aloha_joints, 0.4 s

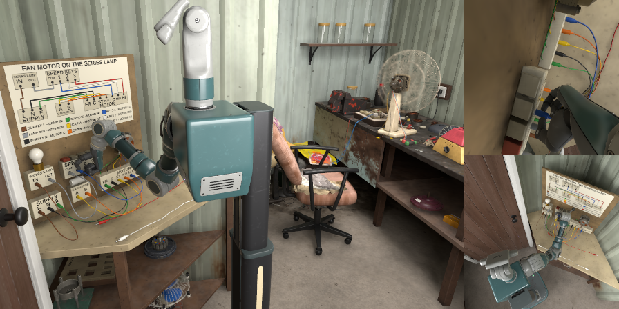R joints 8 32 50 96 30 -102 125, 426 -589 977, 87 8 -49, -45 -27 -85, 4, tips 15 35 105, 18 61 108, 7 45 62, -10 43 56, -22 42 51. Torso joints 771. Base. Camera 248 788 1520, -31 -88 -35, -94 34 0
[0.147, 0.550, 0.865, 1.668, 0.520, -1.782, 2.182, 0.04, 0.015, 0.035, 0.105, 0.018, 0.061, 0.108, 0.007, 0.045, 0.062, -0.010, 0.043, 0.056, -0.022, 0.042, 0.051, 0.771, 0.000, 0.000, 0.000]

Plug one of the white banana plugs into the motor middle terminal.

[0.144, 0.549, 0.867, 1.673, 0.522, -1.785, 2.181, 0.11, 0.017, 0.030, 0.106, 0.017, 0.066, 0.108, 0.007, 0.043, 0.073, -0.010, 0.041, 0.063, -0.021, 0.040, 0.055, 0.771, 0.000, 0.000, 0.000]
